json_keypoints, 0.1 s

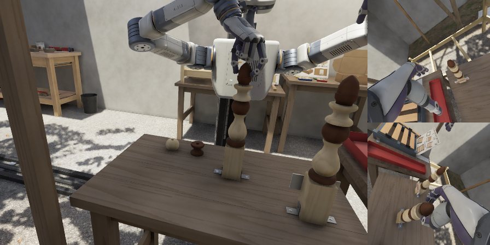R 543 -78 1056, -1 -1 -100, 64 77 -1, 41, tips 15 19 124, 24 75 125, 6 75 125, -10 41 64, -21 39 57. L 588 194 1197, 0 0 -100, -100 0 0, 96, tips 15 12 123, 21 -106 124, 4 -106 125, -13 -107 122, -28 -104 102. Base. Camera 1185 -204 1131, -93 -6 -35, -8 100 4
{"right": {"points": [544.8, -77.4, 1176.1, 523.7, -102.0, 1056.6, 562.9, -54.8, 1055.7], "thumb": [15.1, 18.7, 124.4], "index": [23.6, 75.2, 125.4], "middle": [6.5, 74.9, 125.1], "ring": [-9.8, 40.6, 64.1], "little": [-21.4, 39.2, 57.3]}, "left": {"points": [588.1, 194.4, 1316.8, 530.1, 194.3, 1196.8, 646.1, 194.3, 1196.8], "thumb": [15.1, 12.0, 123.1], "index": [21.1, -105.6, 124.2], "middle": [4.0, -106.2, 125.3], "ring": [-12.5, -106.9, 121.5], "little": [-28.1, -104.4, 102.2]}, "base": [0.0, 0.0, 0.000]}

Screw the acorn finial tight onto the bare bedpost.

{"right": {"points": [544.9, -78.7, 1176.1, 540.8, -105.3, 1056.0, 548.1, -50.9, 1056.3], "thumb": [15.1, 25.7, 123.4], "index": [23.6, 72.2, 124.4], "middle": [6.5, 72.9, 124.1], "ring": [-9.8, 40.8, 65.2], "little": [-21.6, 38.8, 58.8]}, "left": {"points": [588.3, 194.6, 1316.5, 530.3, 194.5, 1196.5, 646.3, 194.6, 1196.5]}, "base": [0.0, -0.1, 0.000]}
